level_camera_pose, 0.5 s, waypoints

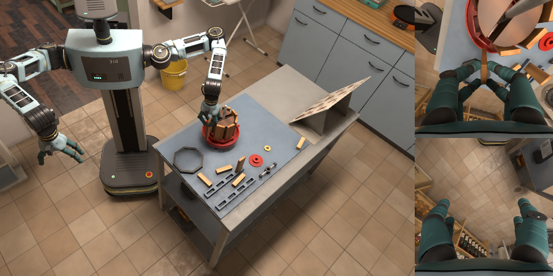R -447 944 583, 0 100 0, 99 0 12, 112, tips 19 -66 131, 19 66 131, -19 66 131, -19 -66 131. L 103 1065 897, 2 100 -1, 92 -2 -38, 6, tips 19 11 130, 19 -11 131, -19 -11 130, -19 11 130. Base. Camera 1285, 7 80 60, 100 -9 0
R388736396500600500599500512112t500500500i500500500m500500500r500500500 L526766474502600499592498462006t500500500i500500500m500500500r500500500 B500500500

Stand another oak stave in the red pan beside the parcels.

L529768496500600500597500475000t500487495i500521489m500519490r500480489
